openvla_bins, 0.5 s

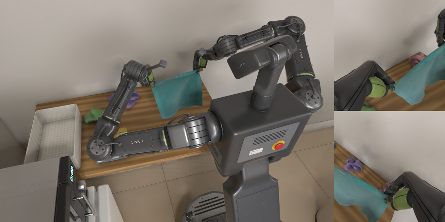R 139 -191 1127, -19 66 72, -42 -72 55, 0, tips 12 38 125, 21 53 126, 4 53 127, -13 47 122, -28 49 110. L -64 -125 1087, 27 54 79, 17 79 -60, 0, tips 14 -40 125, 20 -52 126, 4 -51 126, -13 -47 122, -28 -49 110. Base. Camera 1863, -3 -71 -71

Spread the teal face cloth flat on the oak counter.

133 146 121 132 118 105 0 128 128 128 128 128 128 128 128 128 128 128 128 128 128 128 127 138 117 124 124 159 0 128 128 128 128 128 128 128 128 128 128 128 128 128 128 128 128 128 128
